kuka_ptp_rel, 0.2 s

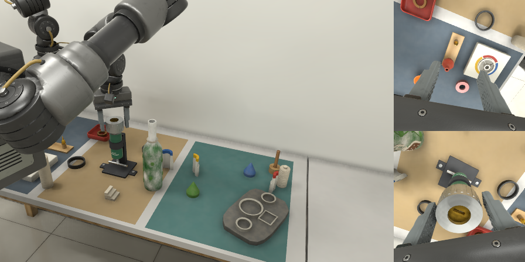R joints 116 4 -119 114 -55 13 -39, 435 -53 181, 0 0 -100, -84 54 0, 66. L joints 120 28 -107 134 -70 17 132, 393 179 250, 0 0 -100, -90 -44 0, 55. Torso joints 689. Base. Camera -172 -768 710, 72 47 -51, 58 -82 5

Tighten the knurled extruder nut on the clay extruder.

R: PTP_REL {A1 1.38, A2 -0.88, A3 -2.36, A4 0.30, A5 3.03, A6 0.18, A7 -22.24}
L: PTP_REL {A1 -0.16, A2 -0.01, A3 -0.07, A4 0.12, A5 0.04, A6 -0.27, A7 0.09}
SET_torso({t1 1.5})
